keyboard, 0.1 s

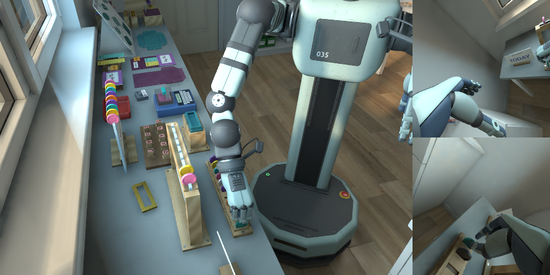R 68 600 463, 1 100 -5, 22 -5 -97, 2, tips 13 29 104, 14 50 105, 5 37 62, -8 34 56. L 340 323 448, 0 100 0, 39 0 92, 81, tips 13 10 103, 18 -89 104, 3 -89 105, -11 -90 102. Base. Camera 1395, -2 62 79, 100 3 0

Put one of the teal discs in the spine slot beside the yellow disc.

R> f5 s1 thumb 0 1 0
